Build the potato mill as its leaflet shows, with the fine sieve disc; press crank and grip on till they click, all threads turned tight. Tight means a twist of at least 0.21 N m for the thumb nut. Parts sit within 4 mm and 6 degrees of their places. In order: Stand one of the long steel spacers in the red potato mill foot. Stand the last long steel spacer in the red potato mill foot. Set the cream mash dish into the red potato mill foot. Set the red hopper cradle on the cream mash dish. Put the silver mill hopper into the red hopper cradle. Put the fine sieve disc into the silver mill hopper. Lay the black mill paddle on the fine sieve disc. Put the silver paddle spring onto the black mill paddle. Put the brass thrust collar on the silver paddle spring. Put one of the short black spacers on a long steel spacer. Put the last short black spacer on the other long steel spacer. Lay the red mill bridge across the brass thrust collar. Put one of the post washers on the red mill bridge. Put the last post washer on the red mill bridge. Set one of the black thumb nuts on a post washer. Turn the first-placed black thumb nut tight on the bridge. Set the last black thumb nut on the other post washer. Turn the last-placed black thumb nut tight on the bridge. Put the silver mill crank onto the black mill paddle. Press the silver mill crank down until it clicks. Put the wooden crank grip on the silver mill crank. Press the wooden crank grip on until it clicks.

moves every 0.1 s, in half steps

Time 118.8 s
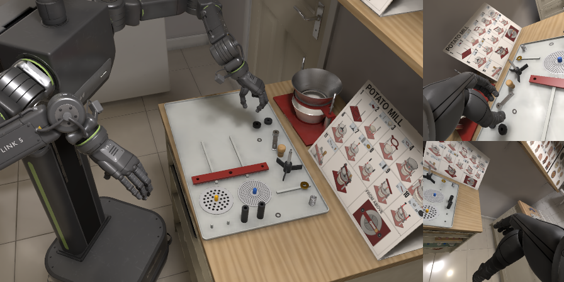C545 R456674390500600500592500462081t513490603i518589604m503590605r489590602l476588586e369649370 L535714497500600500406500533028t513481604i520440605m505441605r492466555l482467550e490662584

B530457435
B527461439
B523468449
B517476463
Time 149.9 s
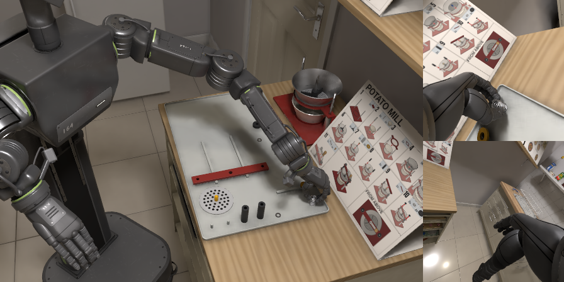C545 R437674358500600500584500445081t513490603i518589604m503590605r489590602l476588586e346649354 L576745439500600500401500516013t513474604i520449605m505447605r492466552l483467547e511677502

Lr500500498l500500498
L499496504
L498476506r500500498l500500498
L501454513
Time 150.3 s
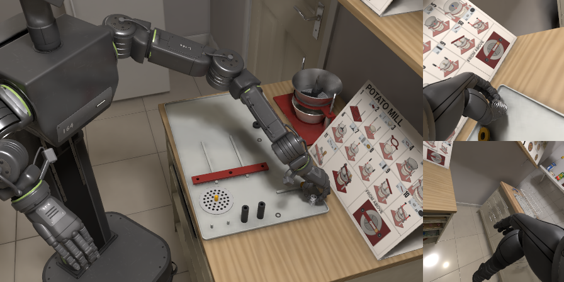C545 R437674358500600500584500445081t513490603i518589604m503590605r489590602l476588586e346649354 L576744439500600500401500516014t513474604i520449605m505447605r492466550l482467545e511677503

L504430537e512460547
L507418564500498500500e512452570
L508414589r500499499l500499499e506454589
L511416603499496502500e499456593
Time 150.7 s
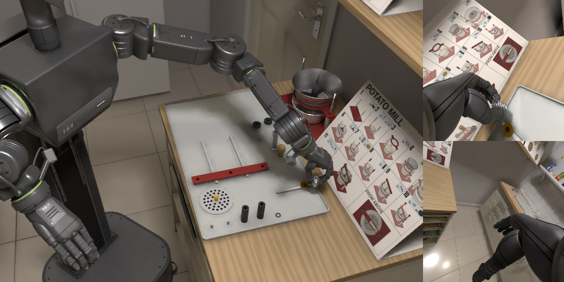C545 R437674358500600500584500445081t513490603i518589604m503590605r489590602l476588586e346649354 L578731448501600500401501515014t513474604i520449605m505447605r492466549l482467544e514669515

L513422611499496502500e493458593
L515428616500494500500
L515432618500494500500
L515434618500494500500r500499499l500499499
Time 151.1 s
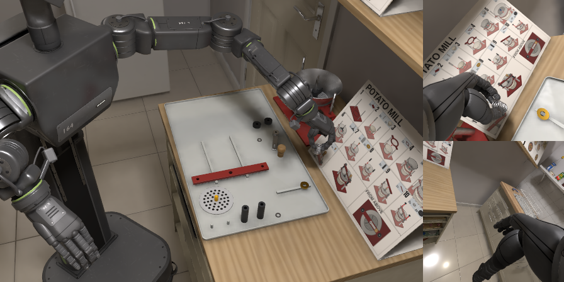C545 R437674358500600500584500445081t513490603i518589604m503590605r489590602l476588586e346649354 L581717469501600500401501512014t513474604i520449605m505447605r492466548l482466543e512662532

L514438620501494502500
L514442620501494502500
L516444621500494500500
L516448623500494500500
